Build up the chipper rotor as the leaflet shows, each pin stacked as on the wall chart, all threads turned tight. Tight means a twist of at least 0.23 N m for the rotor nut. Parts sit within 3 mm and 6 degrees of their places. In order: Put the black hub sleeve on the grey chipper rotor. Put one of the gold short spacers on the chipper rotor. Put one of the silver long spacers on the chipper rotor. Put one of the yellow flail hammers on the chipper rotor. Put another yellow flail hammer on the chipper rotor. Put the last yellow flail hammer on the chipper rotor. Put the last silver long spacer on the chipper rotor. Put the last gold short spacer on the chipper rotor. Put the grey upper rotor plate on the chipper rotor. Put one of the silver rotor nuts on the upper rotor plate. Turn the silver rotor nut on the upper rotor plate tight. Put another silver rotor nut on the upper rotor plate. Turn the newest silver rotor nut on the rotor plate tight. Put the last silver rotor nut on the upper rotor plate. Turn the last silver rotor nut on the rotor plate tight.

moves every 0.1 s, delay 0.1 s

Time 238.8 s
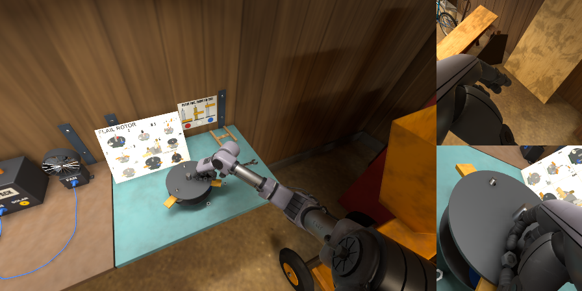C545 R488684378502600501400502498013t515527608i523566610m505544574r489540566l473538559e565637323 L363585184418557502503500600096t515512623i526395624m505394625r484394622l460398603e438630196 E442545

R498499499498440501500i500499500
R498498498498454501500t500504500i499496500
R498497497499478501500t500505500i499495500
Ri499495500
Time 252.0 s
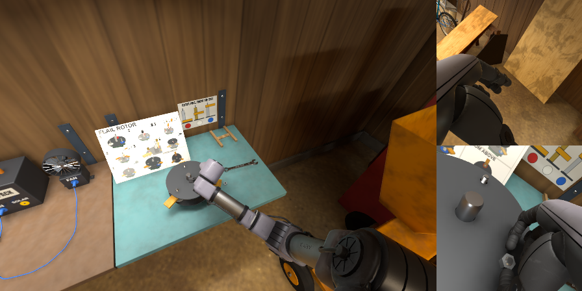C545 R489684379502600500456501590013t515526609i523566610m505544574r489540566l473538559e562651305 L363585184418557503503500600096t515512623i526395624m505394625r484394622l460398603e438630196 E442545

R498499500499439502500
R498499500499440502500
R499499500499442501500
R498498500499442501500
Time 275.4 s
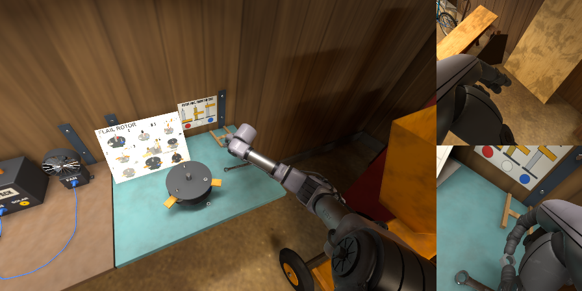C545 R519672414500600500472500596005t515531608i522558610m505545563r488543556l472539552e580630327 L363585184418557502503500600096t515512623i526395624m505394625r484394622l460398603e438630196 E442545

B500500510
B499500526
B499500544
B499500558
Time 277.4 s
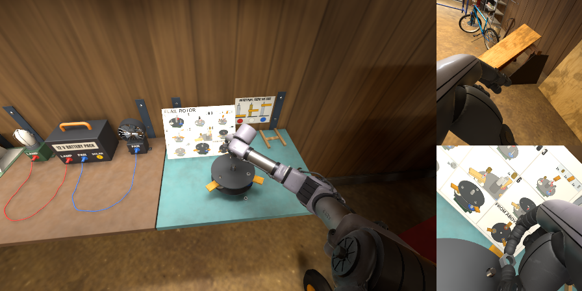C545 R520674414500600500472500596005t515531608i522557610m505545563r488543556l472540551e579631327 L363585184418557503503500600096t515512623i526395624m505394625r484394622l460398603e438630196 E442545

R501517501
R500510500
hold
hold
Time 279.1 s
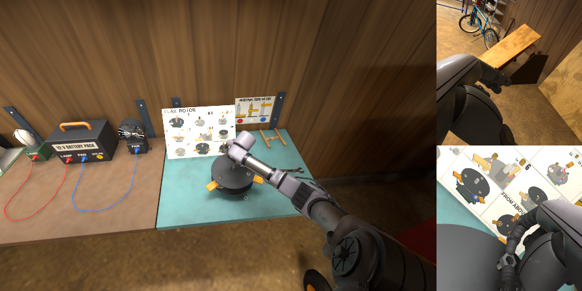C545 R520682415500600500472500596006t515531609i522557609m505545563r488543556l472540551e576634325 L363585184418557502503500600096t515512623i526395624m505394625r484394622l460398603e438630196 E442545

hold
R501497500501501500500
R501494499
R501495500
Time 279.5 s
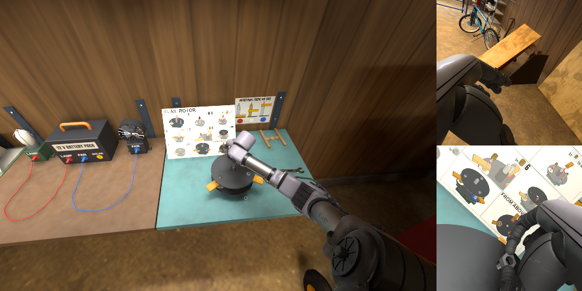C545 R520682415500600501473499596006t515531609i522557609m505545563r488543556l472540551e577633325 L363585184418557502503500600096t515512623i526395624m505394625r484394622l460398603e438630196 E442545

hold
hold
hold
hold
R500502500
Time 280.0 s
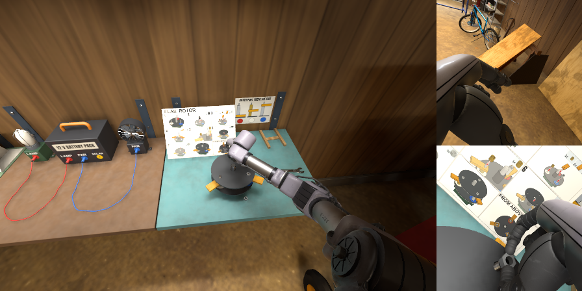C545 R520681415500600501473499596006t515531609i522557609m505545563r488543556l472540551e577633325 L363585184418557502503500600096t515512623i526395624m505394625r484394622l460398603e438630196 E442545

R500505500499500500500
R499506500
R499506501
R500506500
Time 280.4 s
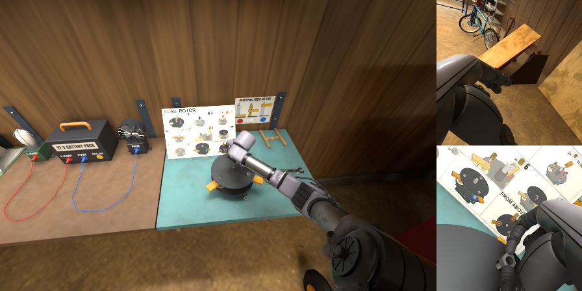C545 R520683415500600500473500596005t515531609i522557609m505545563r488543556l472540551e575634325 L363585184418557502503500600096t515512623i526395624m505394625r484394622l460398603e438630196 E442545

R500499500
hold
Rt502509496i499492496
hold
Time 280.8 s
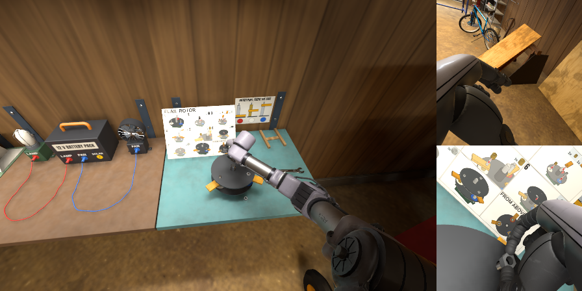C545 R520682415500600500473500596006t515530609i522557609m505545563r488543556l472540551e575634325 L363585184418557503503500600096t515512623i526395624m505394625r484394622l460398603e438630196 E442545

hold
hold
R501497500
R501495499
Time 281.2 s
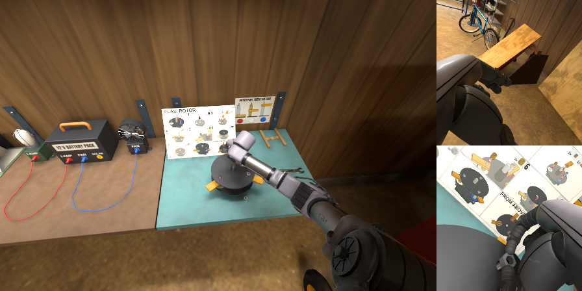C545 R520682415500600500473500596005t515531609i522557609m505545563r488543556l472540551e576634325 L363585184418557502503500600096t515512623i526395624m505394625r484394622l460398603e438630196 E442545

hold
R500498500
hold
hold
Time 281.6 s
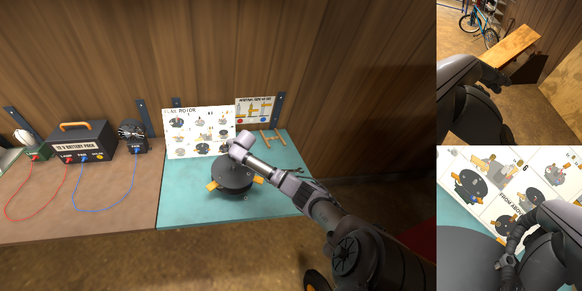C545 R520681415500600500473500596005t515531609i522557609m505545563r488543556l472540551e577633325 L363585184418557502503500600096t515512623i526395624m505394625r484394622l460398603e438630196 E442545

R500501500
R500503500
R500505500
R500505501501500500500
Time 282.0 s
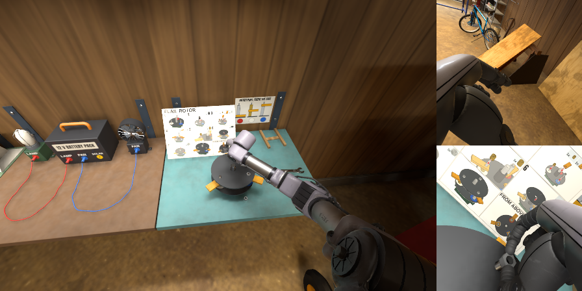C545 R520682415500600500473500596005t515531609i522557609m505545563r488543556l472540551e576634325 L363585184418557502503500600096t515512623i526395624m505394625r484394622l460398603e438630196 E442545

R500506501
R500506500
R500500500
hold
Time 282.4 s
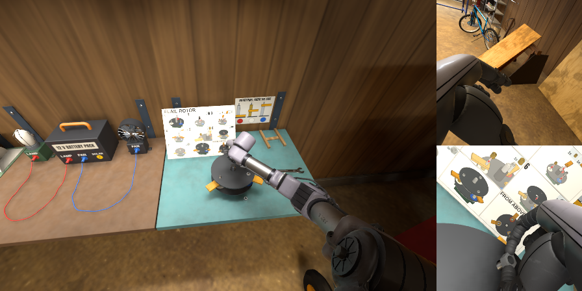C545 R520683415500600501473499596005t515531608i522557609m505545563r488543556l472540551e576634325 L363585184418557502503500600096t515512623i526395624m505394625r484394622l460398603e438630196 E442545

hold
hold
R500500499
hold
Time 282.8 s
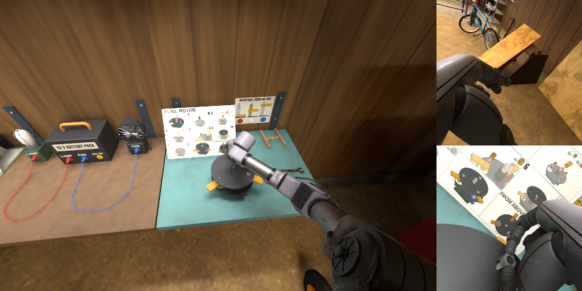C545 R520683415500600501473499596005t515531608i522557609m505545563r488543556l472540551e576634325 L363585184418557502503500600096t515512623i526395624m505394625r484394622l460398603e438630196 E442545

hold
R500500499
R499499498
R499500499
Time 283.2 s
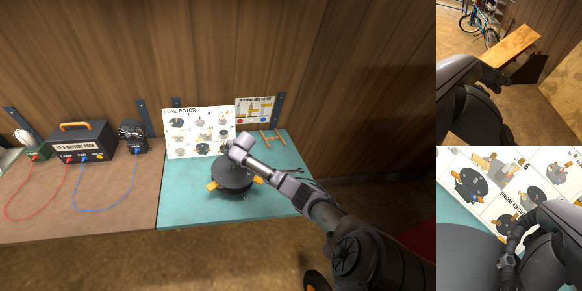C545 R520683415500600501473499596005t515531608i522557609m505545563r488543556l472540551e576634324 L363585184418557502503500600096t515512623i526395624m505394625r484394622l460398603e438630196 E442545

R500502500
R500504500
R500504500
R500504500
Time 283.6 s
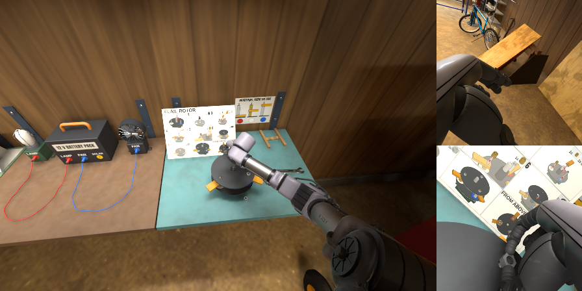C545 R520684415500600501473499596005t515531608i522557609m505545563r488543556l472540551e575635324 L363585184418557502503500600096t515512623i526395624m505394625r484394622l460398603e438630196 E442545

R500504500
hold
R500500500
hold
hold
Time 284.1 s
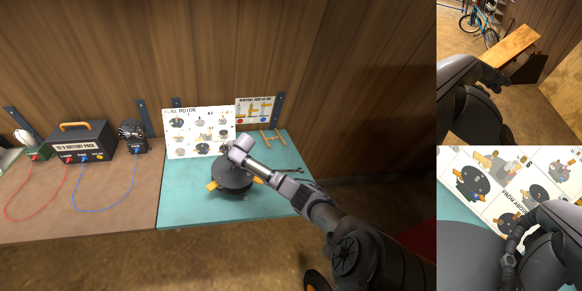C545 R520684415500600501473499596005t515530608i522557609m505545563r488543556l472540551e575635324 L363585184418557502503500600096t515512623i526395624m505394625r484394622l460398603e438630196 E442545

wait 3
R501500499500522500500
R502501499500545500500
R501501498500554500500
R501500498499554499500
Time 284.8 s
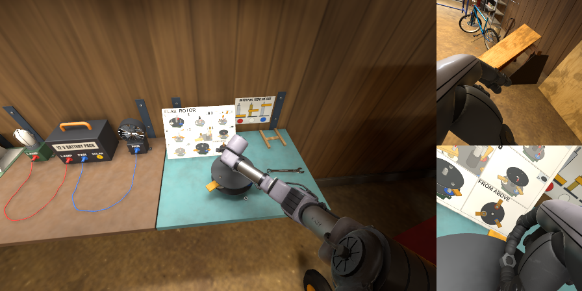C545 R521684414499600501523500597006t515530609i522557609m505545563r488543556l472540551e563639322 L363585184418557502503500600096t515512623i526395624m505394625r484394622l460398603e438630196 E442545

R501501498499556499500
R500500498500552499500t501507498i499494497
R500500498500533498500t501503499i500498499
R500500498500512499500t501500500i500501500
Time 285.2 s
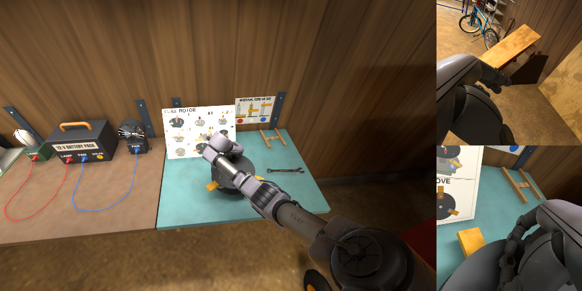C545 R521684414500600500579500561006t515530609i522557609m505545563r488543556l472540551e539633325 L363585184418557502503500600096t515512623i526395624m505394625r484394622l460398603e439630196 E442545

Rt501499500
Ri500501500
Rt500499500i500501500
Rt500497500i500503500
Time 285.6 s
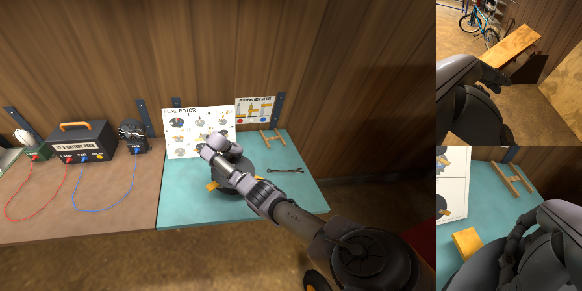C545 R521684413500600500580500559009t515528609i522558609m505545563r488543556l472540551e539633325 L363585184418557503503500600096t515512623i526395624m505394625r484394622l460398603e438630196 E442545

Rt500494500i501508500m500499503r500499503l500499502
Rt500497499m500499506r500498506l501498505
Rt500501499i500504500m500500506r500497506l501497506
R500500501500497500500m500500506r500499506l500499505
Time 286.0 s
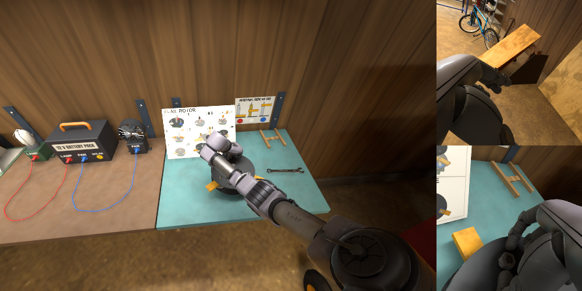C545 R521684413500600500580500560015t515525608i523566609m505544568r489540561l473538555e539633325 L363585184418557503503500600096t515512623i526395624m505394625r484394622l460398603e438630196 E442545

R500500502500477500500t500502500m500500505r500500504l500500504
R500500502500456500500m500499504r500500503
R501499501500446500500
R499498501500443501500r500500501
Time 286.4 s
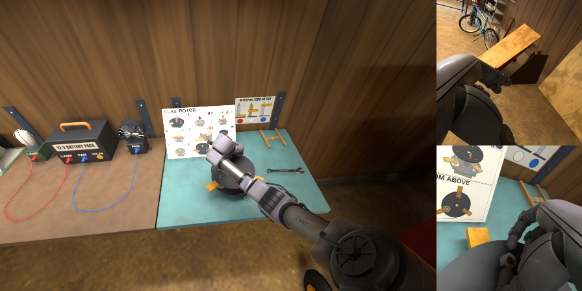C545 R521685414501600500539500592013t516527608i523566609m505543573r489540566l473538559e556639322 L363585184418557503503500600096t515512623i526395624m505394625r484394622l460398603e438630196 E442545

R498498501500443501500m500500501
R498498501499443501500
R498498501499447501500
R498497501500451502500
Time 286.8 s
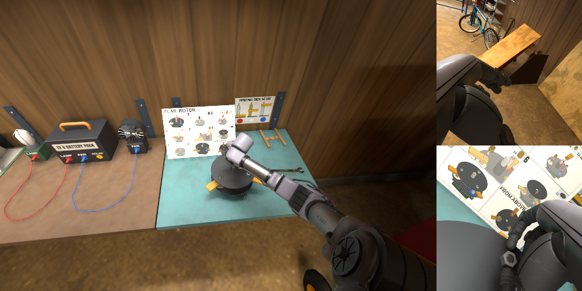C545 R520684414502600500459501591013t516527608i523566609m505543574r489540566l473538559e577633325 L363585184418557503503500600096t515512623i526395624m505394625r484394622l460398603e438630196 E442545

R499498500500454502500
R500498500499455501500
R499498501499459501500t500501500i500499500
R498497501500474502500t500505500i500496500
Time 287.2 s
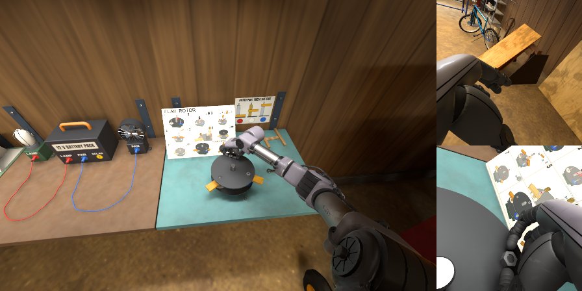C545 R520684414501600500413501548013t516527608i523566609m505543574r489540566l473538559e577625332 L363585184418557502503500600096t515512623i526395624m505394625r484394622l460398603e438630196 E442545

Ri500496500
R501500498500498500500i500496500
Rt500497500i500496500
Rt500500499i500498499m500500499
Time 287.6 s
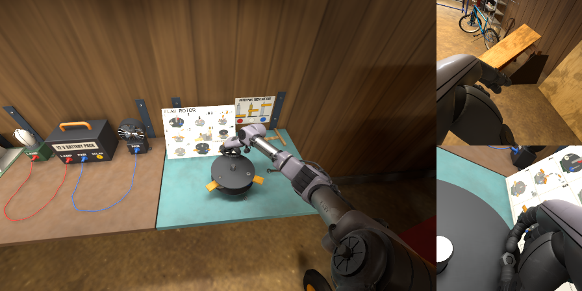C545 R520683414500600500408500540007t515530608i522560609m505543574r489540566l473538559e576623333 L363585184418557502503500600096t515512623i526395624m505394625r484394622l460398603e438630196 E442545

Rt501504498i500496498m500500497r500500497l500500498
Rt501508497i500494497
Rm500500497r500500497l500500497
Rt501507498i500493497m500500497r500500497
R500501501499503500500m500500497l500500498
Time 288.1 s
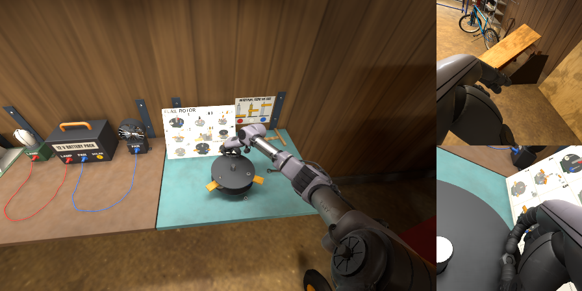C545 R520683414500600500408500540004t516532607i522559609m505543571r489540563l473538556e576623333 L363585184418557502503500600096t515512623i526395624m505394625r484394622l460398603e438630196 E442545

R501501501499518500500t501508498i500492497m500500497r500500497l500500498
R502501500500534499500m500500497r500501497l500500498
R502501500501543500500t500508497m500500497l500501498
R501502500501546500500i499492496m500500497r500501498l500501498
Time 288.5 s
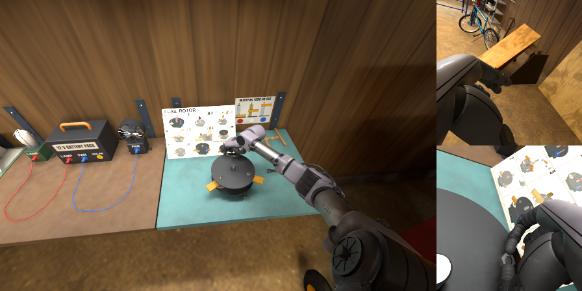C545 R520683414501600499426501568004t516532608i522559609m505543567r488541559l473538554e581628329 L363585184418557503503500600096t515512623i526395624m505394625r484394622l460398603e438630196 E442545

R501502500500548500500
R502502499500551500500m500501498r500501498l500501498
R502502499501555500500
R502502499501557499500
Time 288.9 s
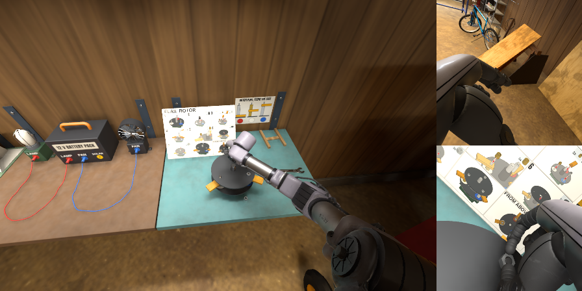C545 R520683414499600499490501599004t516532608i522559609m505544564r488542557l472539552e570637323 L363585184418557502503500600096t515512623i526395624m505394625r484394622l460398603e438630196 E442545

R502502499500558499500
R501502498500558499500
R501502498500554498500t501506498i500495497r500501500
R501501498499541498500t501502499i500498499
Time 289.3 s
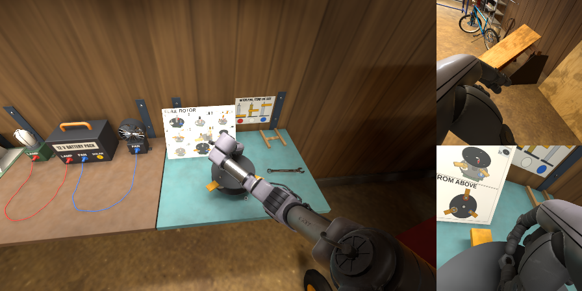C545 R520683414499600500568501574005t515531608i522558609m505544563r488542556l472540551e542635324 L363585184418557502503500600096t515512623i526395624m505394625r484394622l460398603e438630196 E442545

R501501498500522499500t501500500i500501500r500499500
R501501499500505499500i500501500r500499500
R500501499500492499500t500499500i500502500
R500501500500491500500t500498500i500502500
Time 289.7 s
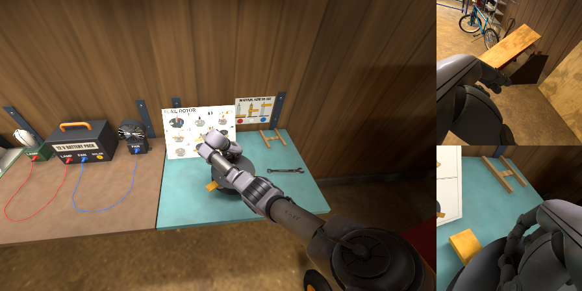C545 R520683413500600500584500554006t516531608i522559609m505544563r488542556l472540551e537632325 L363585184418557502503500600096t515512623i526395624m505394625r484394622l460398603e438630196 E442545

Rt499496500i500504500
Rt500496500i501504500
R500500500i500505500m500499504r500499504l500499503
R501500500500496500500t500500501m500500506r500499505l501498505
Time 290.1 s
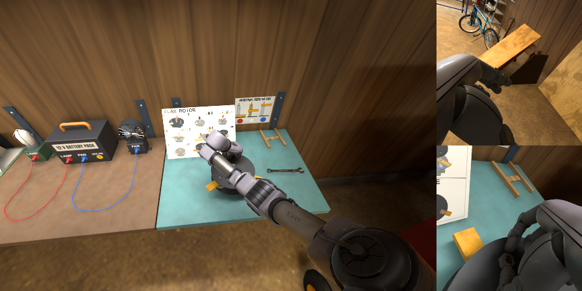C545 R520684413500600500580500559012t515527608i522563609m505544563r488542556l472540551e539633325 L363585184418557503503500600096t515512623i526395624m505394625r484394622l460398603e438630196 E442545

R501500501500477500500m500500506r500500506l501498506
R501500502500457500500m500500506r500499506l500499505
R502501501500446500500m500500505
R500500501500443500500
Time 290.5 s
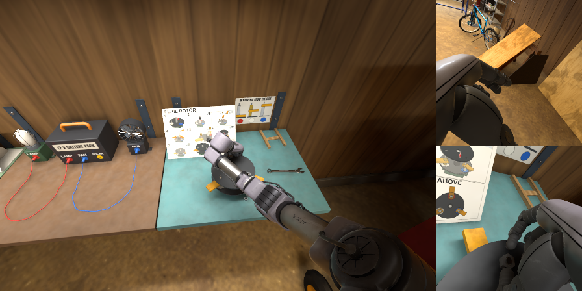C545 R521684414500600500549500587013t515527609i523566609m505544572r489540564l473537558e557639322 L363585184418557503503500600096t515512623i526395624m505394625r484394622l460398603e438630196 E442545

R498499501500444501500r500500501l500500501
R498499501500444502500m500500501
R499499501500446502500
R499498501500450501500
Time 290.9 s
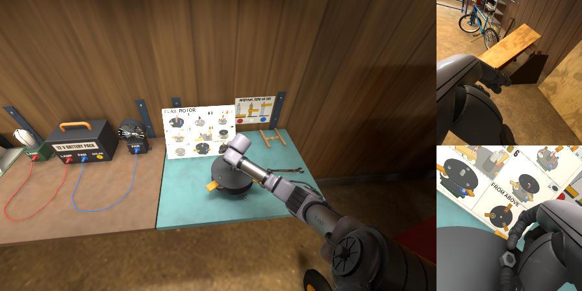C545 R520684414501600500469501595013t515527609i523566609m505544574r489540566l473537559e578633325 L363585184418557503503500600096t515512623i526395624m505394625r484394622l460398603e438630196 E442545

R498498501500453501500
R499499501499455501500
R499499501499458501500t500501500i500499501
R498497501500474502500t500505500i499496501
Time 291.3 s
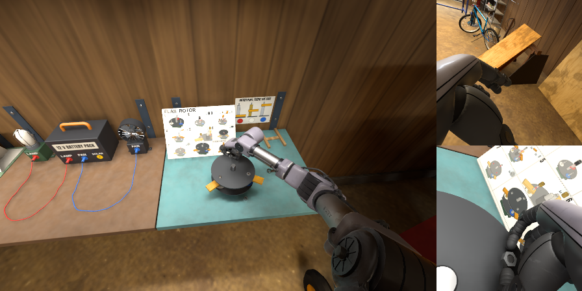C545 R520684414502600500416502554013t515527609i523566609m505544574r489540566l473537559e577625332 L363585184418557502503500600096t515512623i526395624m505394625r484394622l460398603e438630196 E442545

R498498500500490502500i499495500
Ri499495500
Rt500498499i500499499
Rt501500499i500498499m500500499r500500499l500500499
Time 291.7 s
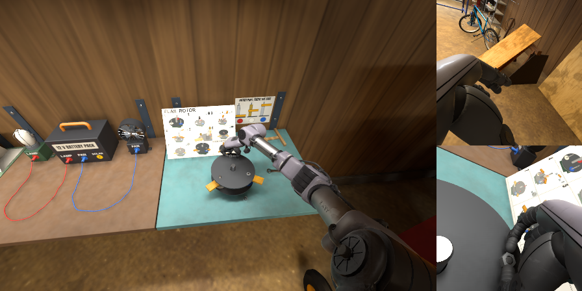C545 R520684414500600500408500540006t515532609i522561610m505544574r489540566l473537559e575623333 L363585184418557502503500600096t515512623i526395624m505394625r484394622l460398603e438630196 E442545

Rt501503498i500496497m500500497r500500497l500500498
Rt501508497i499492496l500500497
Rt501506498i500495498m500500497r500500497
Rm500500497r500500497l500500498
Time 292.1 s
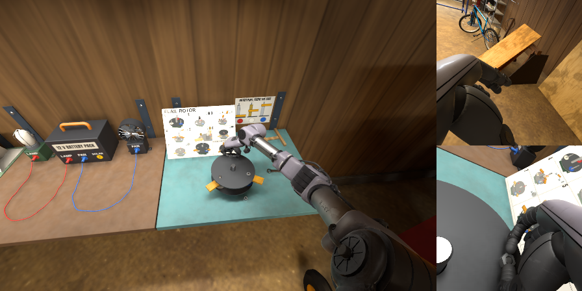C545 R519683414500600500409500540005t516532607i522559608m505544571r489540563l473537557e575624333 L363585184418557502503500600096t515512623i526395624m505394625r484394622l460398603e438630196 E442545

R500501500500503500500t501506498i500494498m500500497l500500498
R501501500500518499500t501507498i500493497m500500497r500500497l500500498
R502501500500534499500t501508498m500500497l500500498
R502501499500543500500t501508497i500493496m500500497r500501497l500501498
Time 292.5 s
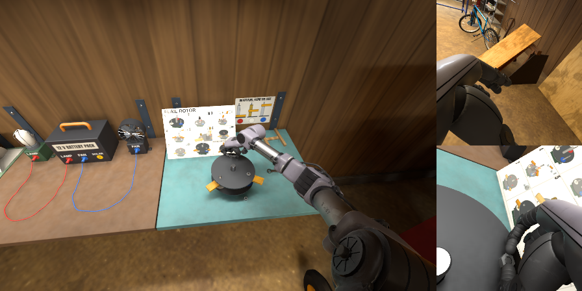C545 R520683414501600500422501562004t516532608i522559609m505544567r489540559l473537554e580626330 L363585184418557503503500600096t515512623i526395624m505394625r484394622l460398603e438630196 E442545

R502502499500545501500
R501502499500547500500i499492496m500500497l500501498
R502502499501552500500m500501498r500501499
R502502499501556499500
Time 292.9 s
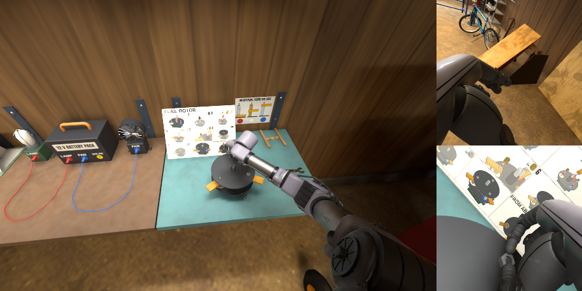C545 R520683414500600499479501598004t516532608i522559609m505544564r488541557l473539552e575635324 L363585184418557502503500600096t515512623i526395624m505394625r484394622l460398603e438630196 E442545

R502502499500558499500m500501499r500501499l500501499
R501502499500558499500
R501502498500557499500
R501502498500554499500t501506498i500495497
